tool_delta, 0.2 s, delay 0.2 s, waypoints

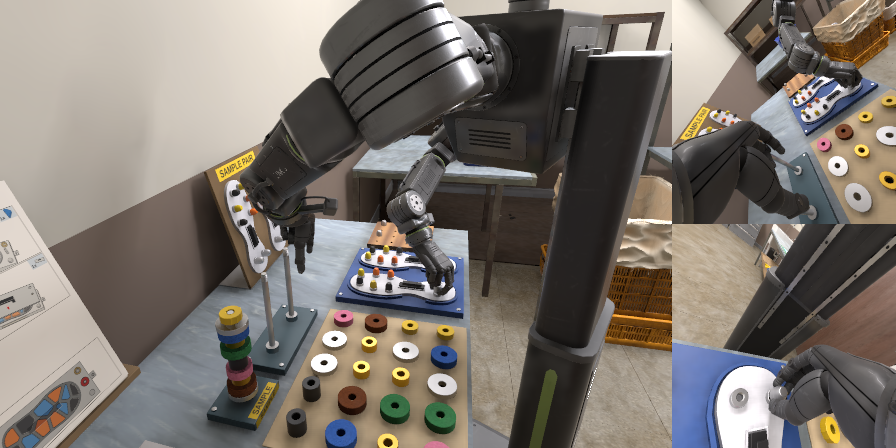R 222 527 815, 0 100 0, 62 0 -78, 12, tips 13 26 104, 20 51 105, 5 50 104, -9 36 47, -18 35 42. L -65 335 630, 0 100 0, -14 0 -99, 38, tips 13 -5 104, 12 -73 105, 5 -36 63, -9 -33 55, -18 -33 50. Base. Camera 572, -1 40 92, 100 3 0

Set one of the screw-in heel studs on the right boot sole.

R501501501500500606489t501513496i499496499m500495498r500499500l501499501 L501500499501500500501t500501500i500499500m500500500r500500500l501500499 B500500500
